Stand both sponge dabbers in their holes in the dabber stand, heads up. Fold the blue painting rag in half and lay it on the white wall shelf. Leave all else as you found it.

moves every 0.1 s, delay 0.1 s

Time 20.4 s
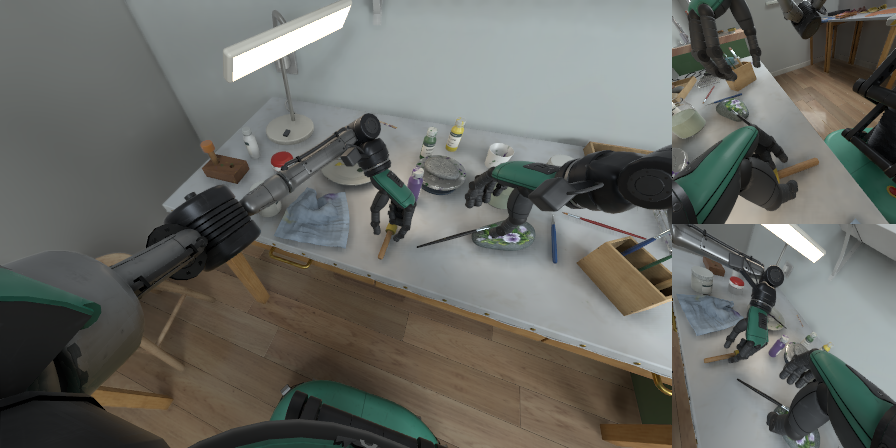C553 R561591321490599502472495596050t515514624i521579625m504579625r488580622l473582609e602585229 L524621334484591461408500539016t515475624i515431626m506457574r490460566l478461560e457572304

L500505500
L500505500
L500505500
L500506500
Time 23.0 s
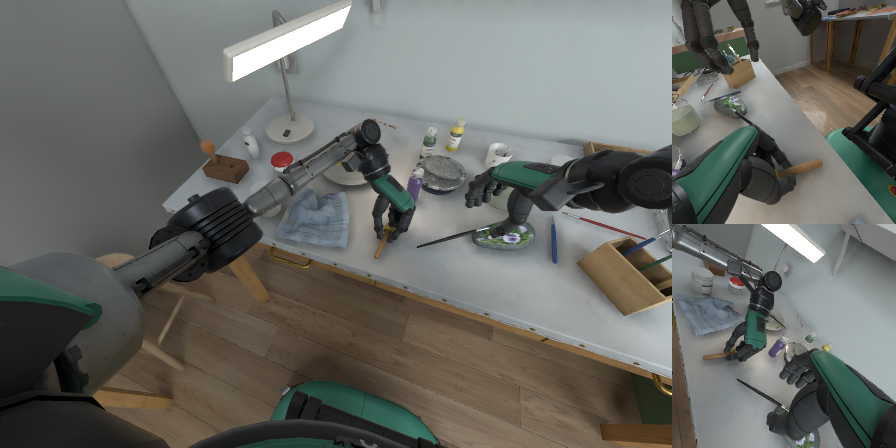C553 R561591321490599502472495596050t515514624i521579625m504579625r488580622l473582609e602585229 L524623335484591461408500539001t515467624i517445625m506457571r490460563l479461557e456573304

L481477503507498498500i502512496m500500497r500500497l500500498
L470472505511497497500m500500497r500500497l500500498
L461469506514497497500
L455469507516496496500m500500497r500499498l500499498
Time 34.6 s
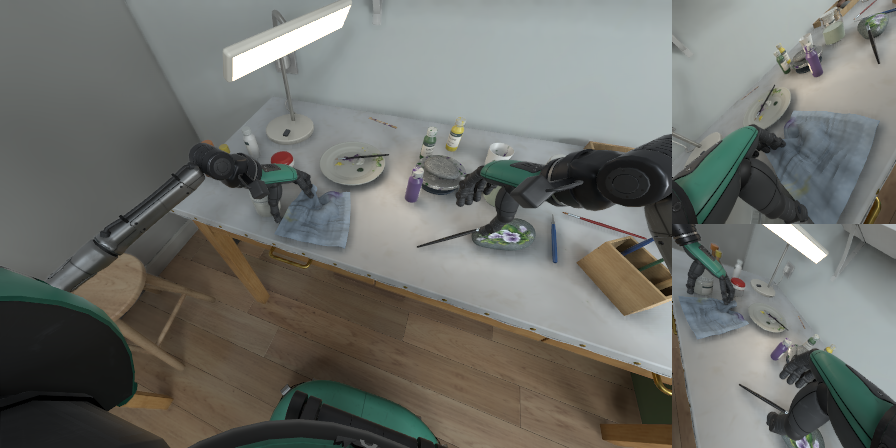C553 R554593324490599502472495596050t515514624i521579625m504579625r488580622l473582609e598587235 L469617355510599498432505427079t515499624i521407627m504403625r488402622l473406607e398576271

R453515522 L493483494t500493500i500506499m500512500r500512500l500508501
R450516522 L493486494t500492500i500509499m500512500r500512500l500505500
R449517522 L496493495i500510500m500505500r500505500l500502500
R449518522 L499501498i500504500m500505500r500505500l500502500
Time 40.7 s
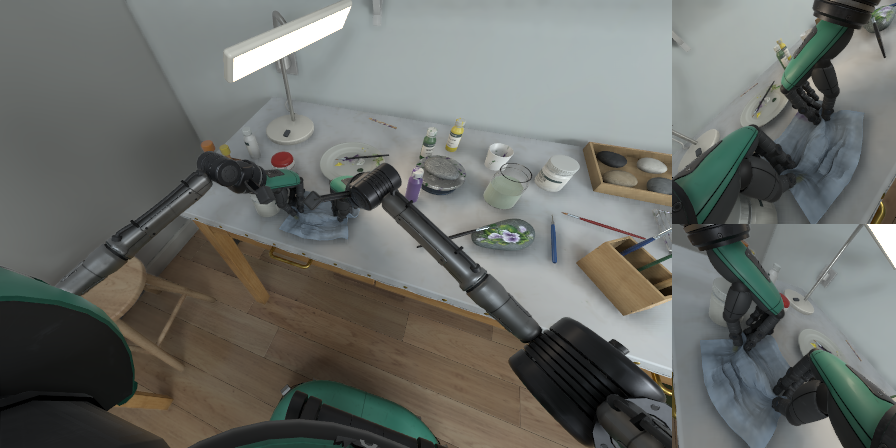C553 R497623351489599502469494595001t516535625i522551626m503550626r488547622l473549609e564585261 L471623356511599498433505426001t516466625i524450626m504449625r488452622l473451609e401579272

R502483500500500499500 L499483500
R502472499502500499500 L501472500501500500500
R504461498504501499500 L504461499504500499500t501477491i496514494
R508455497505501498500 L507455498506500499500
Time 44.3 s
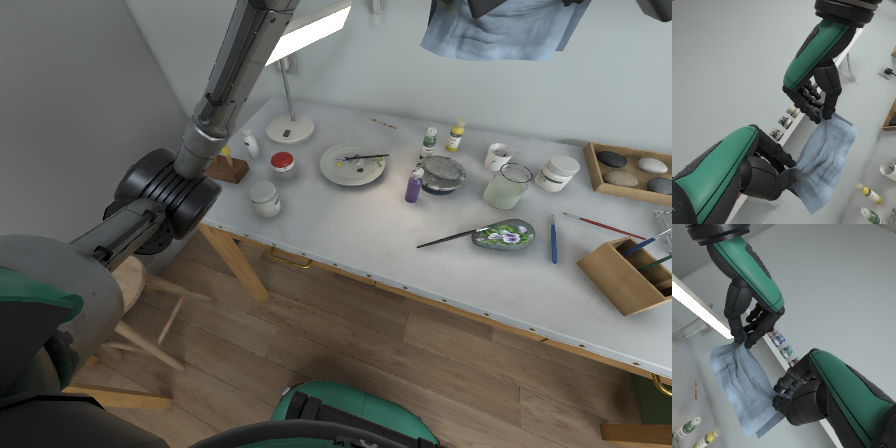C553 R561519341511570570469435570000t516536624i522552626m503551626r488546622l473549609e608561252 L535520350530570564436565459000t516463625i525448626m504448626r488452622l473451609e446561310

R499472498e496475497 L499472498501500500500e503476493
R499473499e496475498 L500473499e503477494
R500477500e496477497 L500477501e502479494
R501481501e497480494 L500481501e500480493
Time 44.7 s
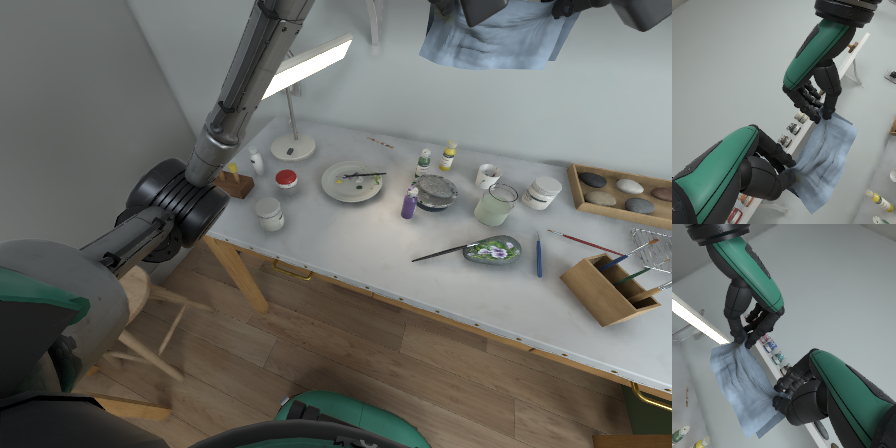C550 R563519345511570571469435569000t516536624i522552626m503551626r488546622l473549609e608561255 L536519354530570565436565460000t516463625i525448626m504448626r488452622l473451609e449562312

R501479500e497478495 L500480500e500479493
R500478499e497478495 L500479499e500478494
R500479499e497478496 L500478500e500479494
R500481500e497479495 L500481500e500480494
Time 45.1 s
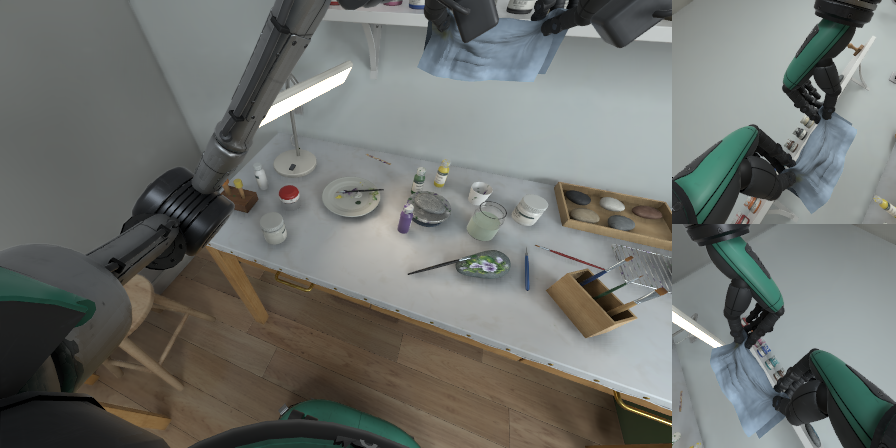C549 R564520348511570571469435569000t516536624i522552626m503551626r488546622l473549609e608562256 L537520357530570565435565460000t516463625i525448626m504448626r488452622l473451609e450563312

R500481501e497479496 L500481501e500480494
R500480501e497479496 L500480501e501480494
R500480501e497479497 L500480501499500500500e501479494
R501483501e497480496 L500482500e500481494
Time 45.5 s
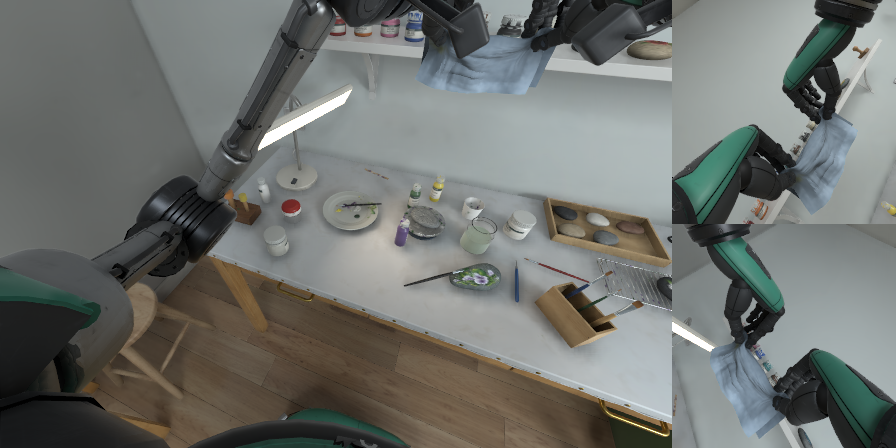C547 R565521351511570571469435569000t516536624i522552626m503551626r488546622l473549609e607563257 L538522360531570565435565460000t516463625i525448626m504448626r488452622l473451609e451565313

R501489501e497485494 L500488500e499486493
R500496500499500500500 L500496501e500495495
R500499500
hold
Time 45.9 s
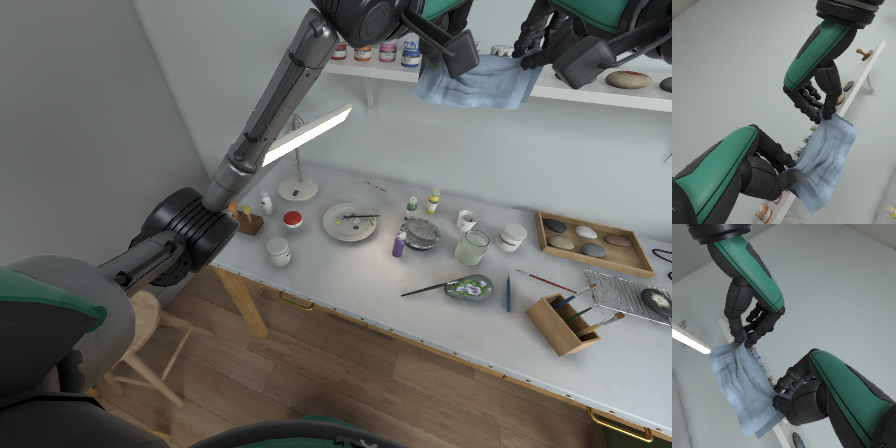C546 R566524353511570570469435570000t516536624i522552626m503551626r488546622l473549609e607566258 L539525362531570564436565460000t516463625i525448626m504448626r488452622l473451609e451568313

hold
hold
hold
B501498500
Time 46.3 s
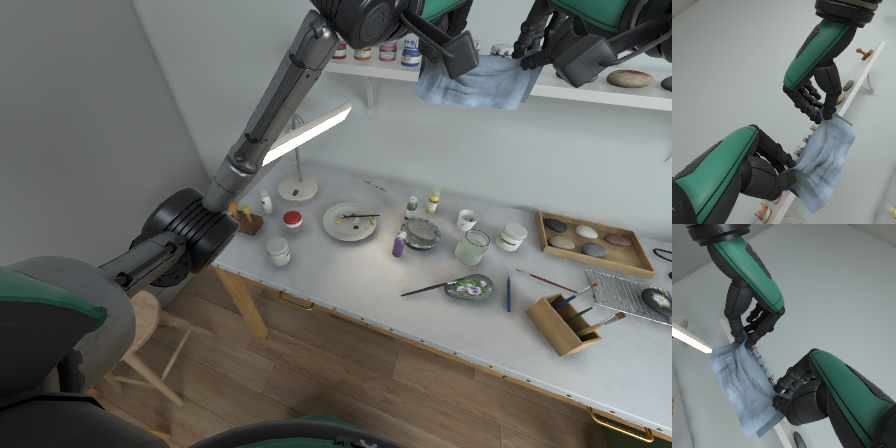C546 R566524353511571570469436570000t516536624i522552626m503551626r488546622l473549609e607566258 L539525362531570564435565460000t516463625i525448626m504448626r488452622l473451609e451568313

B502492499
B505483499
B507475498
B510467497
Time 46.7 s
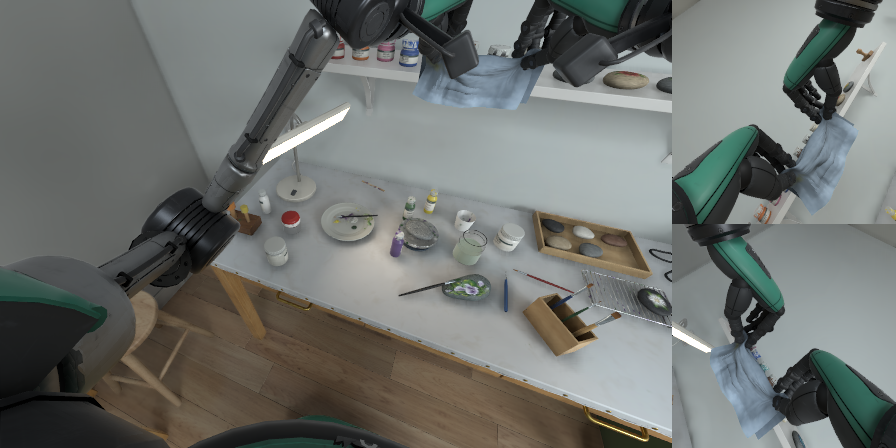C546 R566524353512571570469436570000t516536624i522552626m503551626r488546622l473549609e610566258 L539524362531570564436565460000t516463625i525448626m504448626r488452622l473451609e455568313

B512460496
B514453497
B515448496
B516443496
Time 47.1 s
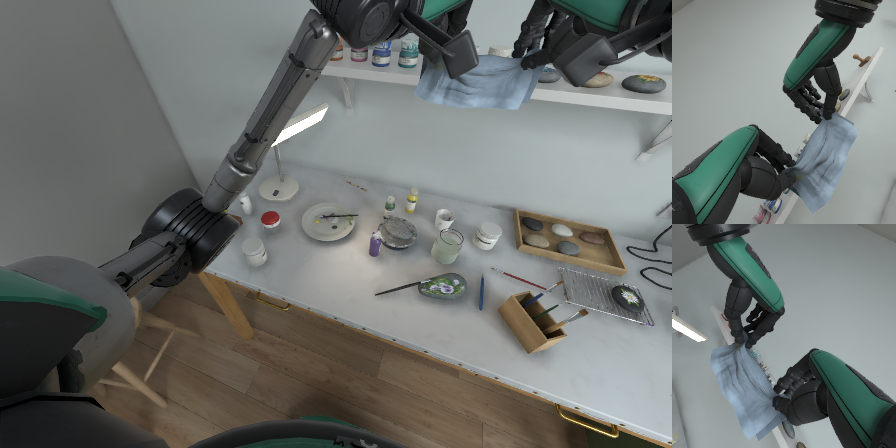C546 R566524353511571570469436570000t516536624i522552626m503551626r488546622l473549609e611566257 L539525362531570564436565460000t516463625i525448626m504448626r488452622l473451609e455568313

B518438495
B519434495
B520431494
B521429494
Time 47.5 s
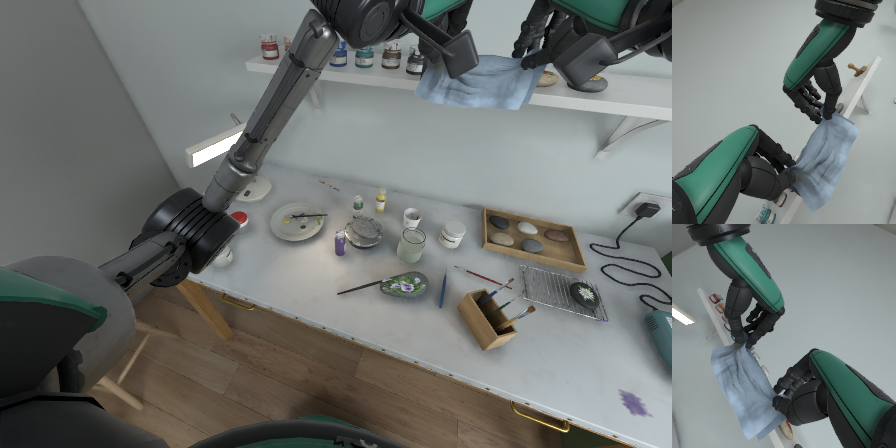C546 R566524353511571570469436570000t516536624i522552626m503551626r488546622l473549609e611566257 L539525362531570564436565460000t516463625i525448626m504448626r488452622l473451609e456568313

B521427494
B521427494
B521429495
B520431495
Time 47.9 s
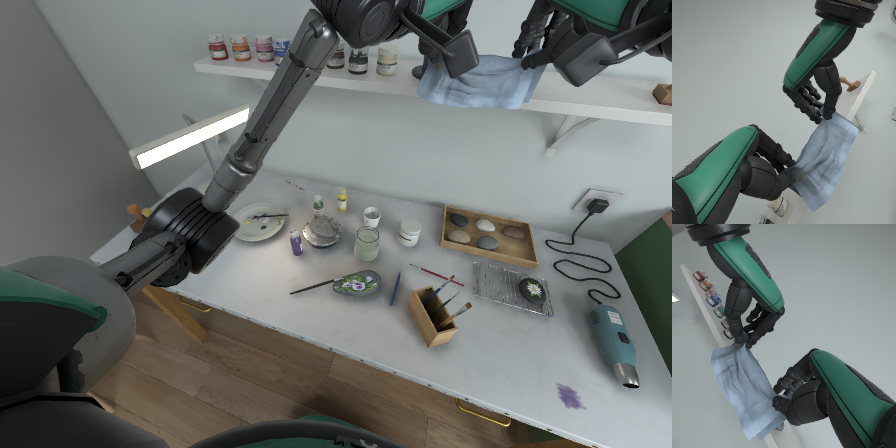C546 R566524353511571570469436570000t516536624i522552626m503551626r488546622l473549609e607566258 L539525362531570564435565460000t516463625i525448626m504448626r488452622l473451609e451568312

B519433495
B518436495
B517441495
B516447495
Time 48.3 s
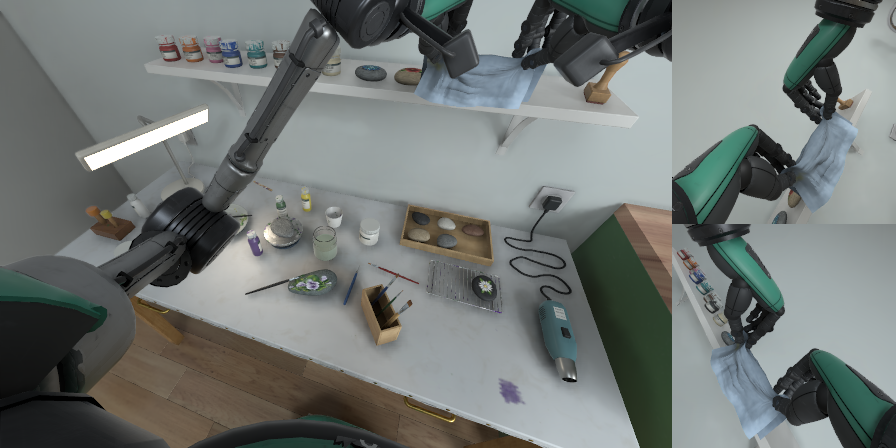C546 R566524353511571570469436570000t516536624i522552626m503551626r488546622l473549609e610566257 L539525362531570564435565460000t516463625i525448626m504448626r488452622l473451609e454568313

B514453496
B512459497
B510466497
B508473498
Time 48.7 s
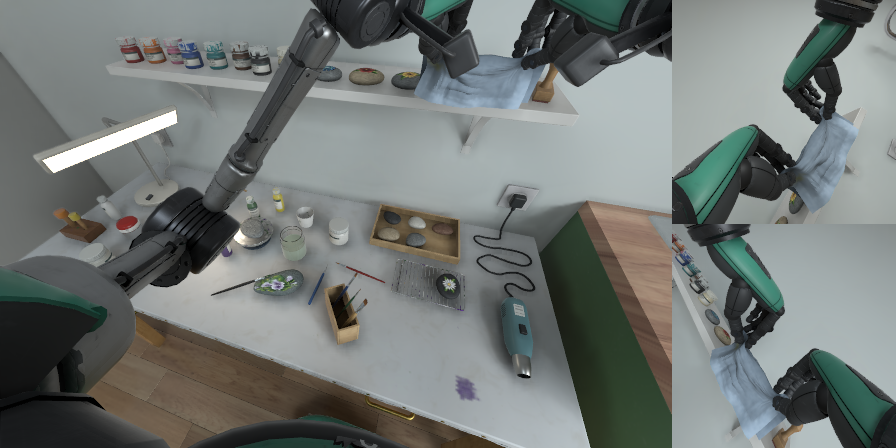C546 R566524353511571570469436570000t516536624i522552626m503551626r488546622l473549609e608566257 L539525362530571564435565460000t516463625i525448626m504448626r488452622l473451609e453568313

B506481499
B503489499
hold
hold
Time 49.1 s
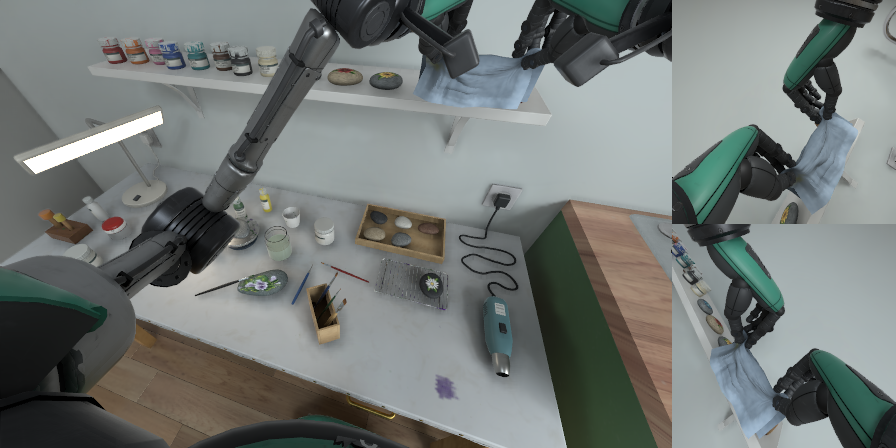C546 R565524353511571570469436570000t516536624i522552626m503551626r488546622l473549609e606566258 L539525362530571564435565460000t516463625i525448626m504448626r488452622l473451609e451568313

hold
hold
hold
hold
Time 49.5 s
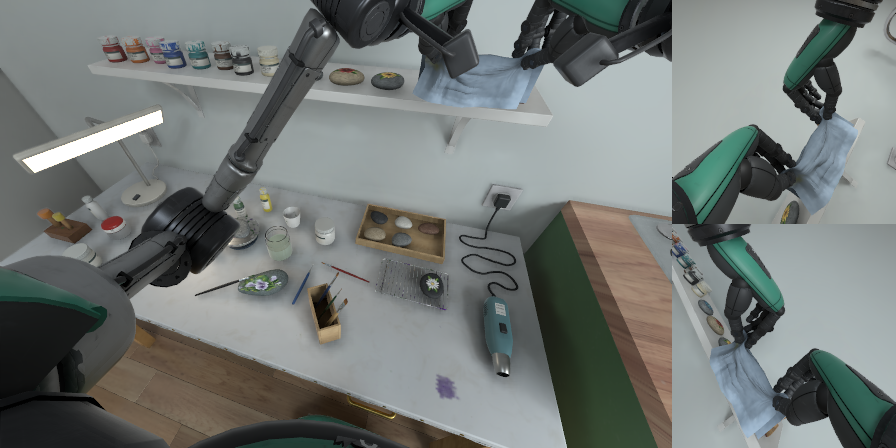C546 R566524353511571570469436570000t516536624i522552626m503551626r488546622l473549609e608566258 L539524362531570564436565460000t516463625i525448626m504448626r488452622l473451609e452568313

hold
hold
hold
R501499506 L501499506
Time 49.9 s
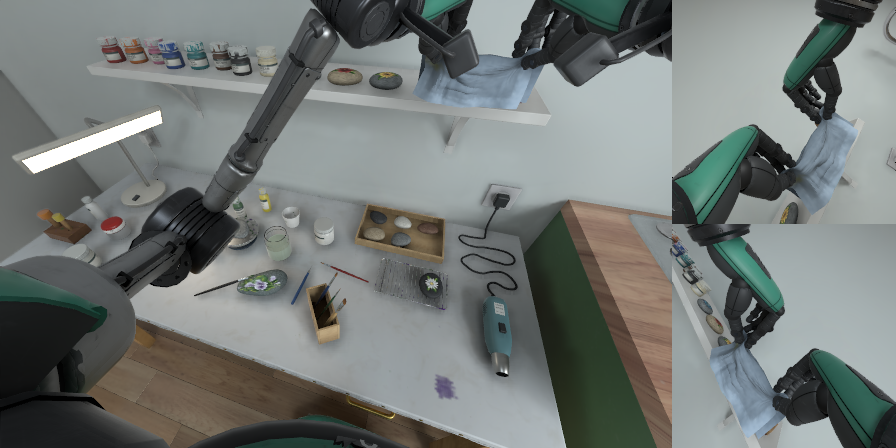C546 R566524353511571570469436570000t516536624i522552626m503551626r488546622l473549609e607566258 L539525362531570564435565460000t516463625i525448626m504448626r488452622l473451609e451568313

R503500513 L503499513
R506500525 L506499524
R508499535 L507499534
R510498545500499500500 L509499544500499500500
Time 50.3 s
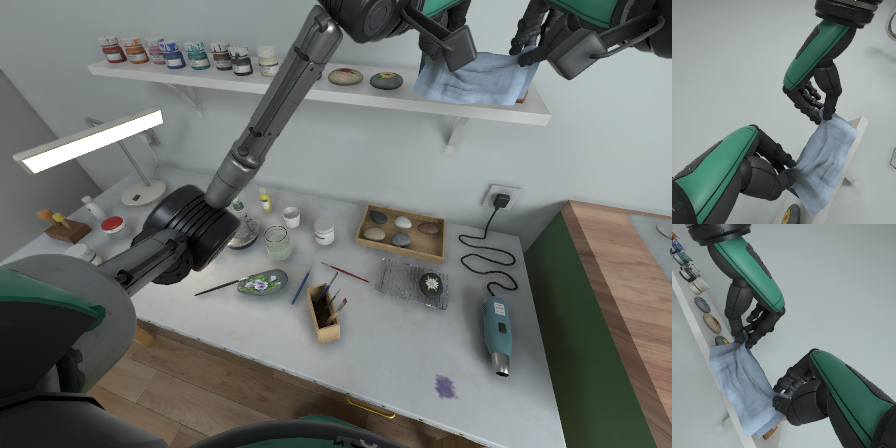C546 R567524361511571570469436570000t516536624i522552626m503551626r488546622l473549609e605564262 L540524369530571564435565460000t516463625i525448626m504448626r488452622l473451609e453566314

R511499551 L510498550
R512499554501499500500 L511498553
R512499553 L511498553
R512500550 L512500549e512474507
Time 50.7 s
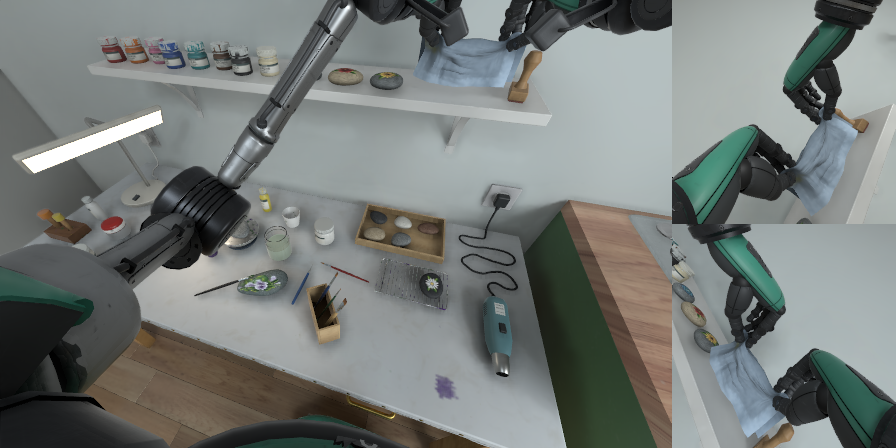C546 R571524381510571570468436570000t516536624i522552626m503551626r488546622l473549609e598557271 L544524389530571564436564459000t516463625i525448626m504448626r488452622l473451609e459558316

R511502546501500501500 L511502545501499499500e509472507
R510506540 L508505540
R508509532 L507509533
R506513520 L506514521501500500500
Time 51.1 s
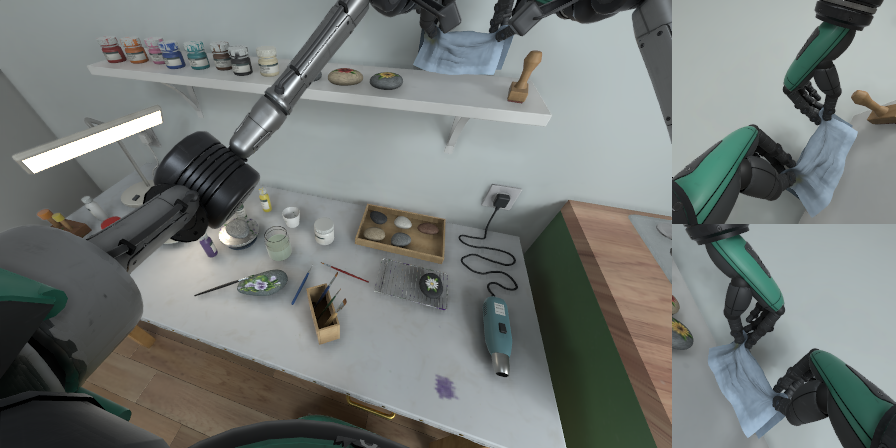C546 R575526399509571570468436570000t516536624i522552626m503551626r488546622l473549609e591549278 L548526407530571564436565458000t516463625i525448626m504448626r488452622l473451609e464548318

R503517509 L503517509
R499522496 L499521495
R496522485 L495522485
R494522478 L493521478
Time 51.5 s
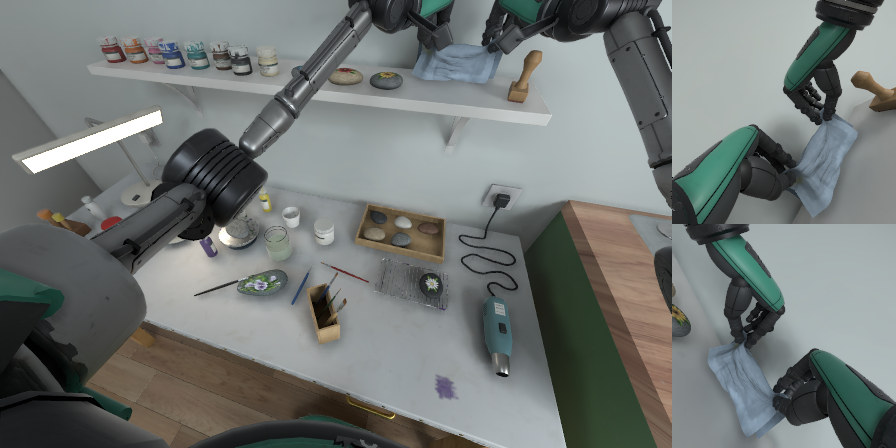C546 R576534402509571570468435569000t516536624i522552626m503551626r488546622l473549609e591554276 L549534409530570565436565459000t516463625i525448626m504448626r488453622l473451609e462554317

R492519475 L492519475
R492516475 L492516475
R493514476 L492514476
R494511479 L493511479
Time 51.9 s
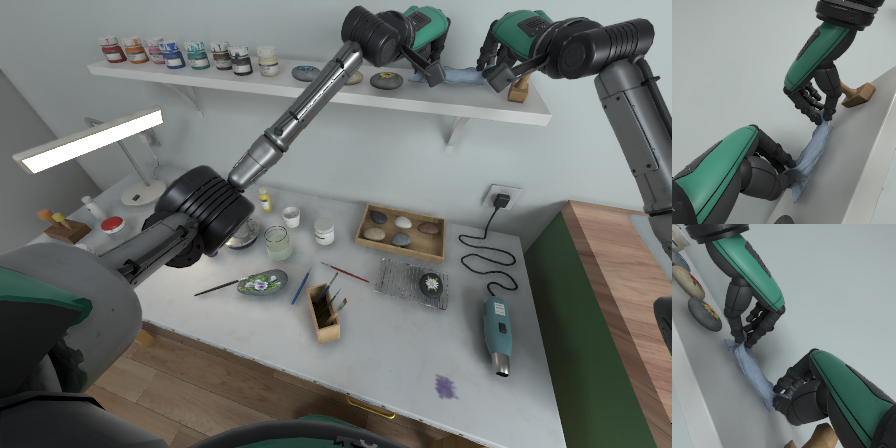C546 R573541392509570571469435569000t516536624i522552626m503551626r488546622l473549609e595565269 L546541400530570565436565459000t516463625i525448626m504448626r488453622l473451609e456564314

R495508482 L495509482
R496505487 L496505487
R497503492 L498503492
R499502496 L499501496
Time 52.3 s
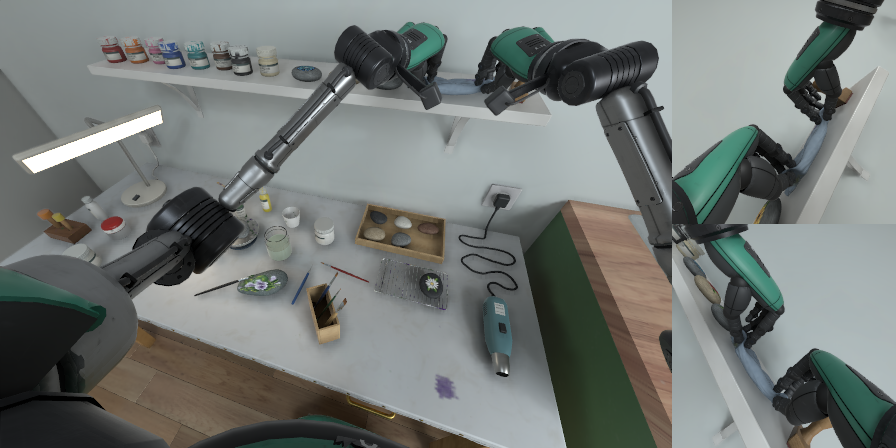C546 R571544385509570570469435569000t516536624i522552626m503551626r488546622l473549609e597569265 L544544393530570565436565459000t516463625i525448626m504448626r488453622l473451609e453569312

hold
hold
hold
Rt501518493i498488495m501495497r500502500l499502500 Lt501481493i496512495m500506497r499499500l499498500
Rt500506497i499499499m501505499r500508500l497510501 Lt500493497i497502499m500497499r499492500l498492501
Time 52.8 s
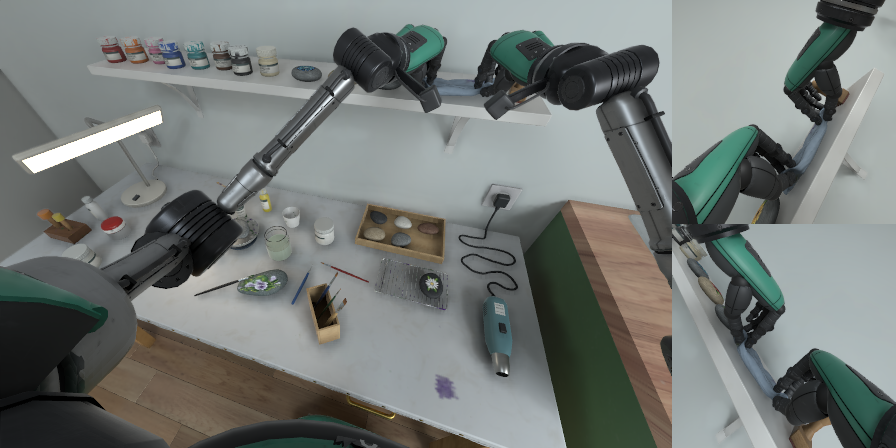C546 R571545385509571570469435569000t516536624i522552626m503551626r488547622l473549609e597569265 L544545392529570565436565459000t516463625i524448626m504448626r488452622l473451609e453569312

Rt499493500i499513501m501512500r499518500l499517501 Lt499507500i497488500m500488500r499482500l498484501
Rt499488500i499516500m501516499r500519501l500516500 Lt499512500i498484499m500483500r500480500l500483500
Rt499486501i499519500m500516500r500512500l501512499 Lt500514500i498481499m500485499
Rt500492501i499509499m500509500r501508499l501506499 Lt500509500i499490499m500492499r501493500l501493499
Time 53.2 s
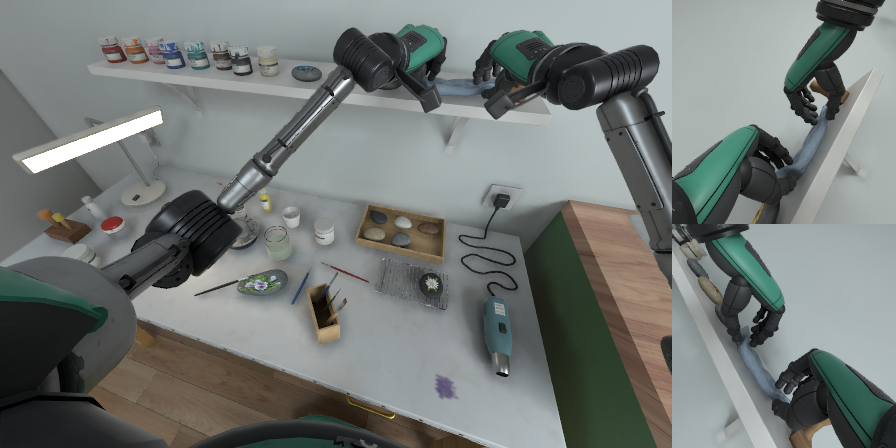C546 R571545385509571570469435569024t515527624i521567626m504566625r487566622l472567610e597569265 L544545392529570565436565459025t515473624i522433626m504432626r487433622l472433610e453569312

Ri500503499m500503500r500504499l501505499 Lt500503500i499497500m500498499l501495499
Ri500498499 Lm500501500
Rt501497500 L500500500
Rt501496500l500501500 Ll500499500
R500499499 L499499500
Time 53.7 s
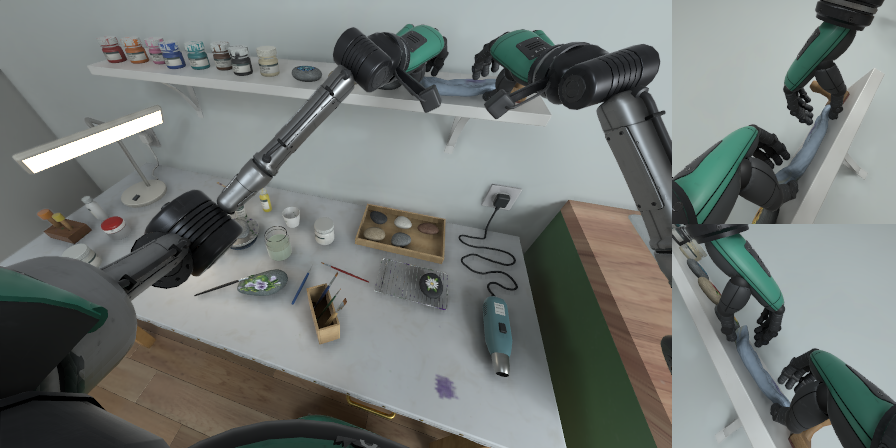C546 R571545385509571570468435569028t515526624i521569625m504569625r487569621l473571609e597569265 L544544392529570565436565459030t515476624i521430626m504431625r488431622l473428609e453569312

R499498497 L499498498
R499494494t501496501 L497494495
R499491491 L496491491
R499488486t500499500 L493488487
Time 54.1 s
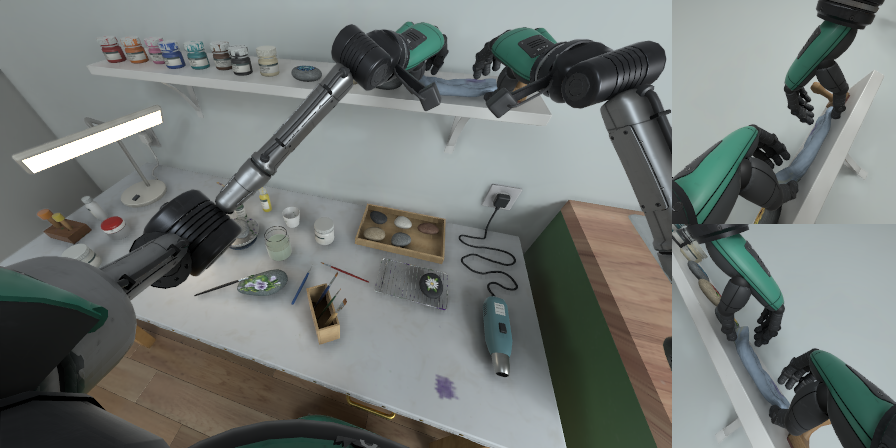C546 R571543382509571570468435569032t515522625i521569625m504569625r487569621l472572609e598569264 L543543391529570565436565459030t515476624i521430626m504431625r488431622l472428609e452569312

R499486480t500502500 L490486483
R500485474 L485485479
R502485469 L480485475
R503485464 L476486472
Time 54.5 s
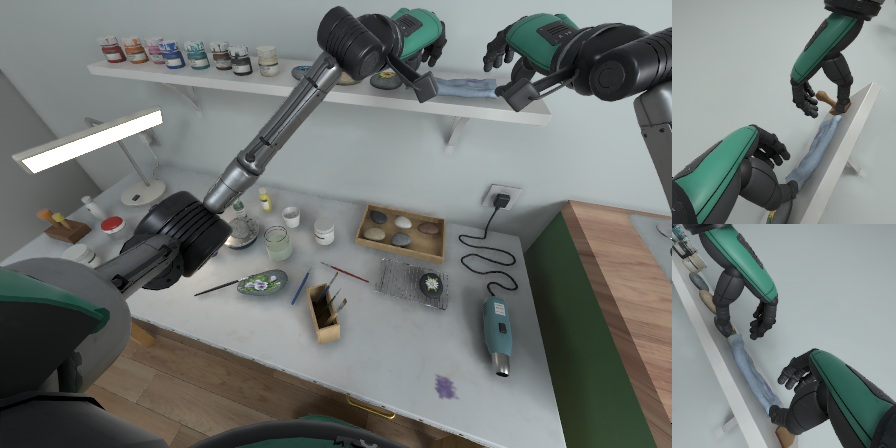C546 R571537373509570570469435569030t516524625i521569625m504569625r487570621l472572609e602569260 L537537382530570565436565459030t515476624i521430626m504431625r488431622l472428609e447569312

R505486460 L473487470e476502497
R505486458 L472487468e475501496
R506486458 L472487468e476500495
R505487460 L474487470e479499495
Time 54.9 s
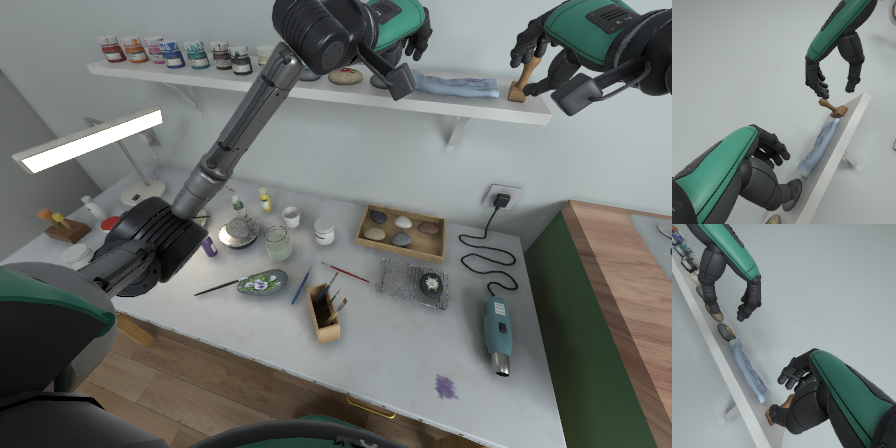C546 R573531356509570571469435569030t516524625i521569625m504569625r487570621l472572609e609570252 L526531370530570565436565459030t515476624i521430626m504431625r488431622l472428609e437570310

R505489465 L476489473e482499496
R504492473 L481492479e486499497
R503494481 L487494486e490499499
R502496489e507496493 L493496493
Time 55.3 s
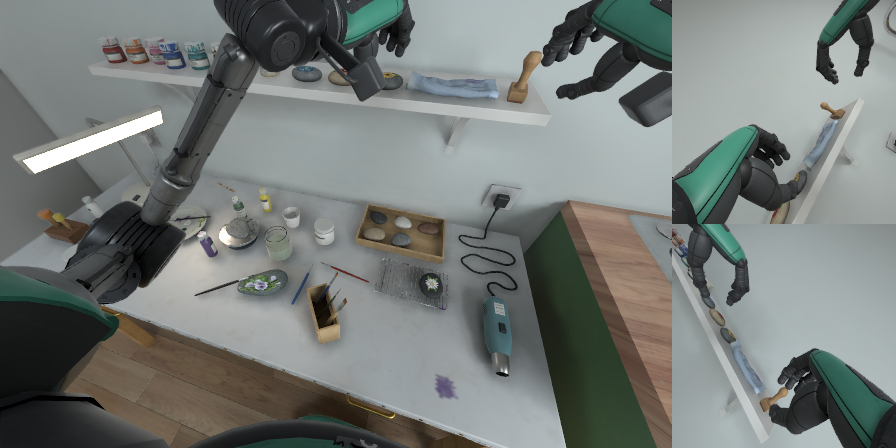C546 R575528344509570571469435569030t516524625i521569625m504569625r487570621l472572609e613570246 L518527361530570565436565459030t515476624i521430626m504431625r488431622l472428609e431570308

L497499497
R500499500500500499500
hold
hold
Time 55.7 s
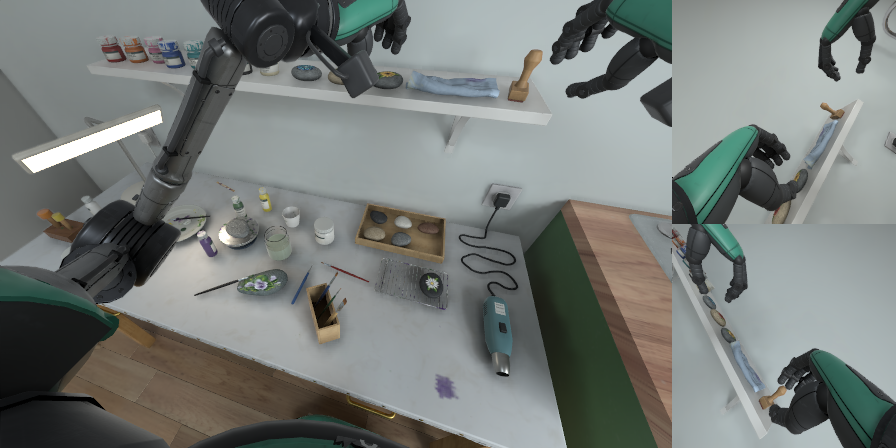C546 R575527343510570570468435569030t516524625i521569625m504569625r487570621l472572609e614568245 L517527360530570565436565459030t515476624i521430626m504431625r488431622l472428609e430570308

L505499506499499500500
L511499514498499500500
L520498525496499500500
L527498534495498500500
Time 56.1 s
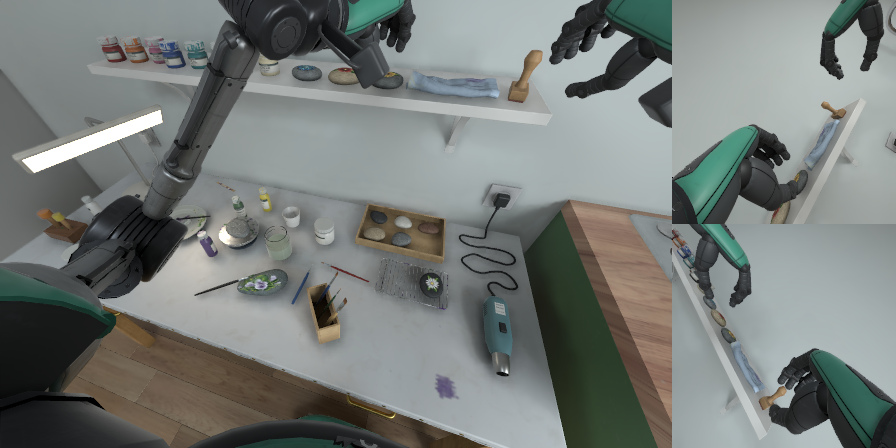C546 R575527343510570570468435569030t516524625i521569625m504569625r487570621l472572609e614568245 L522527365529572563437564456030t515476624i521430626m504431625r488431622l472428609e435568311

L532497540494498500500
L534497543494498500500
L533496543494498499500
L532498543495498499500
